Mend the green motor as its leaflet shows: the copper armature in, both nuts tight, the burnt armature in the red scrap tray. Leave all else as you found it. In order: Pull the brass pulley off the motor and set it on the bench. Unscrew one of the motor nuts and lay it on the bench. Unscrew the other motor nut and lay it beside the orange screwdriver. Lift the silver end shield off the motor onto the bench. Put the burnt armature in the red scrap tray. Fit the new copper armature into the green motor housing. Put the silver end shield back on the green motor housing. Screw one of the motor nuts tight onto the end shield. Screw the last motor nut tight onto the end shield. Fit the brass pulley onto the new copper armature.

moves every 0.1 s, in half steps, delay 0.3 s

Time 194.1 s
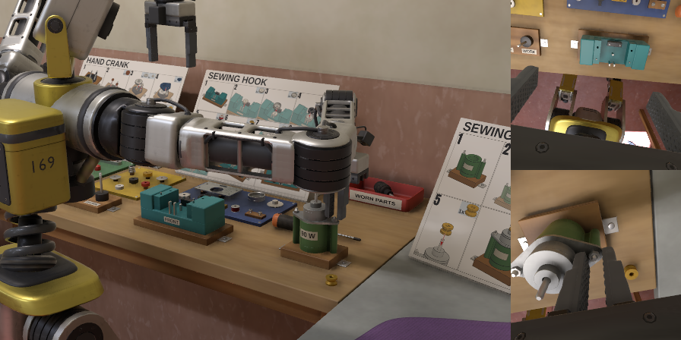C518 R535624568500600500589500454015e521573497 L451559628500600500575500434110e383516649

R500500500500378500500
R500500500500378500500
R500500500500380500500e500494496
R500500500500380500500
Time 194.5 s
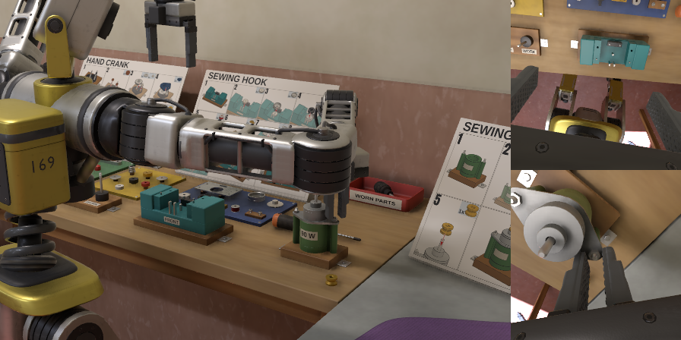C518 R535624568500600500592500540015e521574497 L451559628500600500575500434110e383516649

R500500500500378500500
R500500500500378500500
R500500500500378500500
R500500500500378500500
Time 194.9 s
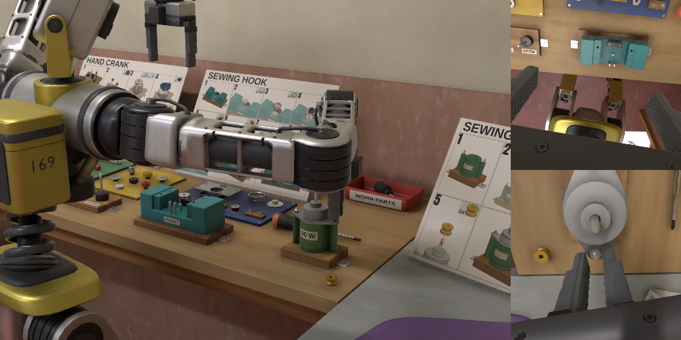C518 R535624568500600500527500596015e521573497 L451559628500600500575500434110e383516649

R498502502500386500500
R498506502500418500500
R498508502500454498500
R500508500500482500500
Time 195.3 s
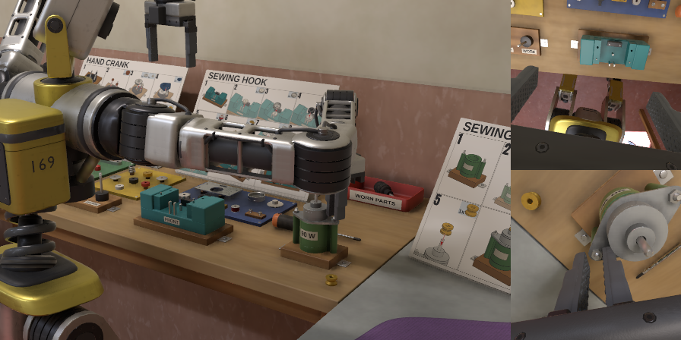C518 R535624568500600500442500581015e521574497 L451559628500600500575500434110e383516649

R500506500500496500485
R500502500500500500500
hold
hold
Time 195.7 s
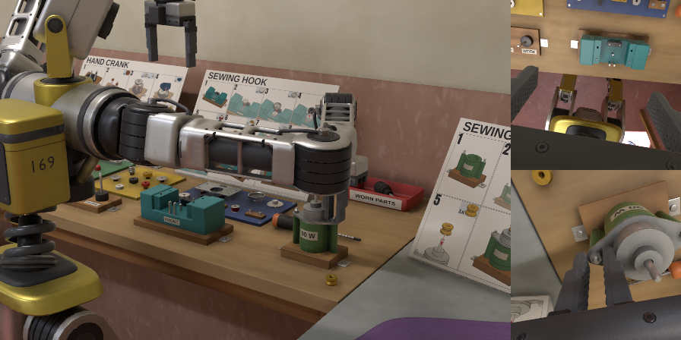C518 R535626568500600500420500560015e521574497 L451559628500600500575500434110e383516649

hold
hold
R500500500500548500500e500494496
R500500500500596500500
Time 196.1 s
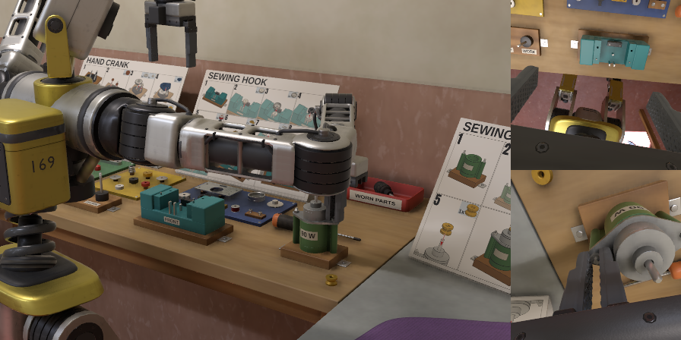C518 R535626568500600500420500560009e521574497 L451559628500600500575500434110e383516649

R500500500500618500500
R500500500500618500500
R498500500500618500500
R498500500502618502500
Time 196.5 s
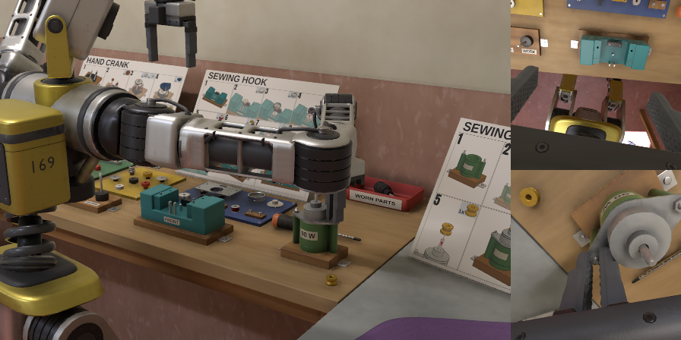C518 R535626568500600500454500589009e521574497 L451559628500600500575500434110e383516649

R498500500502620502500
R500500500500620500500e502494502
R500500502500618500500
R500500502500618500500
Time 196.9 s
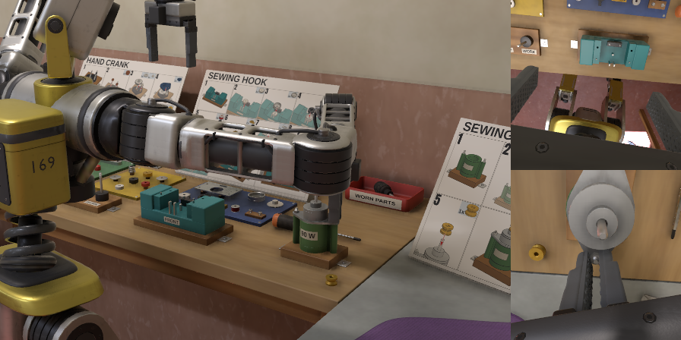C518 R535626568500600500538500592009e521574497 L451559628500600500575500434110e383516649

R500500502502620500500
R500500502502620500500
R500500502500618500500
R500500502500618500500
